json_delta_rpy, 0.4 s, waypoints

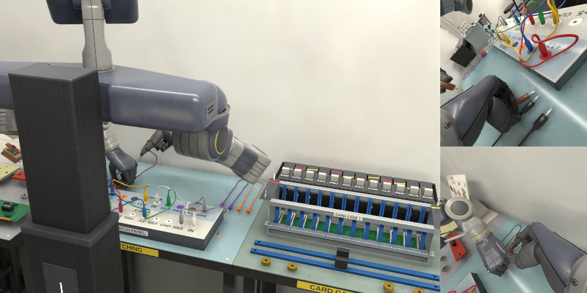R 527 162 128, -42 64 -64, 89 43 -16, 0, tips 14 35 124, 16 55 125, 6 45 63, -10 43 56, -22 42 51. L 472 226 -2, 0 0 -100, 27 96 0, 0, tips 17 -34 107, 19 -50 108, 6 -43 74, -10 -41 66, -21 -39 59. Base. Camera -829 -551 787, 88 28 -39, 31 -95 1

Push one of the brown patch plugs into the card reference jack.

{"right": {"position": {"x": 0.0, "y": 0.1, "z": 0.0}, "thumb": {"thumb_x": 4.1, "thumb_y": 29.6, "thumb_z": -13.0}, "index": {"index_x": 6.0, "index_y": -27.3, "index_z": -14.9}, "middle": {"middle_x": 0.0, "middle_y": -0.9, "middle_z": 0.6}, "ring": {"ring_x": -0.9, "ring_y": -0.3, "ring_z": 0.5}, "little": {"little_x": 0.3, "little_y": 0.0, "little_z": -0.1}}, "left": {"position": {"x": -0.4, "y": 0.4, "z": -0.9}, "thumb": {"thumb_x": 0.0, "thumb_y": -4.5, "thumb_z": -1.4}, "index": {"index_x": -0.2, "index_y": 0.4, "index_z": -1.4}, "middle": {"middle_x": 0.1, "middle_y": -0.2, "middle_z": -5.1}, "ring": {"ring_x": 0.0, "ring_y": 0.0, "ring_z": -5.0}, "little": {"little_x": 1.0, "little_y": 0.0, "little_z": -3.3}}}
